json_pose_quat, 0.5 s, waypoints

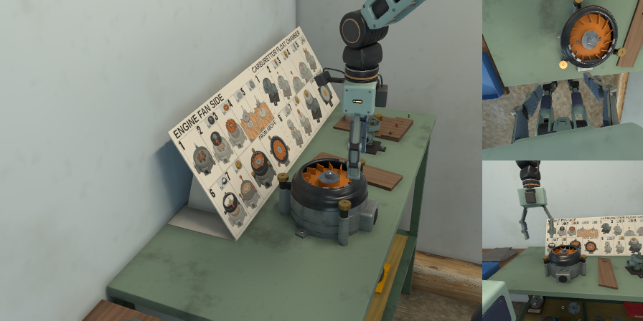R 383 -42 236, 0 -1 -100, 16 -99 1, 98. Base. Camera 139 925 807, 41 -76 -50, -90 -44 -6
{"arm": {"position": [0.383, -0.042, 0.236], "rotation": [0.003, 0.997, 0.078, 0.001], "gripper": 0.098}, "base": [0.000, 0.000, 0.000]}

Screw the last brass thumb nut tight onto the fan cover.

{"arm": {"position": [0.383, -0.043, 0.238], "rotation": [0.002, 0.997, 0.079, -0.001], "gripper": 0.110}}
